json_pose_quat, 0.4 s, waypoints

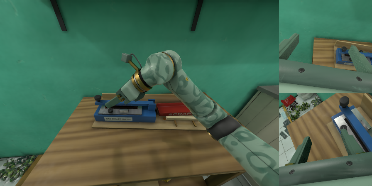R 474 101 218, 17 75 -64, 96 -27 -6, 65. L 396 400 389, 92 -3 -38, -4 -100 -2, 110. Base. Head 1 34. Camera 197 2 434, 83 2 -56, 2 -100 0
{"right": {"position": [0.474, 0.101, 0.218], "rotation": [0.278, -0.731, -0.536, -0.319], "gripper": 0.065}, "left": {"position": [0.396, 0.400, 0.389], "rotation": [0.003, 0.830, -0.024, 0.557], "gripper": 0.110}, "base": [0.000, 0.000, 0.000], "head": [0.020, 0.595]}

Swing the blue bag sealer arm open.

{"right": {"position": [0.563, 0.196, 0.210], "rotation": [0.157, -0.833, -0.435, -0.304]}, "left": {"position": [0.403, 0.401, 0.382], "rotation": [0.022, 0.840, -0.030, 0.541]}}
